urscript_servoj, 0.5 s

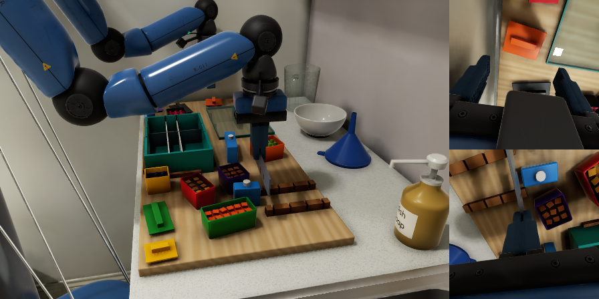R joints -1 20 92 0 -111 -83, 550 -205 113, 1 0 -100, -100 9 -1, 2. L joints 18 20 90 0 -110 -18, 529 357 107, 0 0 -100, 0 -100 0, 94. Torso joints 831. Base. Camera 369 -827 445, 16 88 -45, 98 -18 -2
servoj([-0.0237, 0.3454, 1.5976, -0.0019, -1.9323, -1.4563]) # right
rq_move(251) # right
servoj([0.3058, 0.3511, 1.5684, -0.0001, -1.9199, -0.3058]) # left
rq_move(0) # left
set_torso([0.831])
set_base([0.000, 0.000, 0.0000])

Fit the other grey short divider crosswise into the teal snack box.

servoj([-0.2415, 0.2051, 1.8790, 0.0000, -1.9926, -0.5537]) # right
rq_move(255) # right
servoj([0.3050, 0.3521, 1.5665, -0.0004, -1.9192, -0.3052]) # left
set_base([0.000, 0.000, -0.0001])
